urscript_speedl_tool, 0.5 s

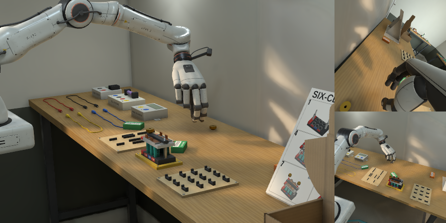R 85 486 1915, 0 100 0, 23 0 -97, 34, tips 21 39 177, 34 94 178, 9 94 178, -14 57 94, -30 56 84. Camera 567, -1 24 97, 100 3 0

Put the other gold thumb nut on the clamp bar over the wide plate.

speedl(in_tool([0.080, -0.064, 0.022, 0.00, 0.00, -0.72]), a=5)
rq_move(190)
set_thumb([0.000, 0.000, 0.000])
set_index([0.000, 0.000, 0.000])
set_middle([0.000, 0.000, 0.000])
set_ring([0.000, 0.000, 0.000])
set_little([-0.001, 0.000, 0.002])
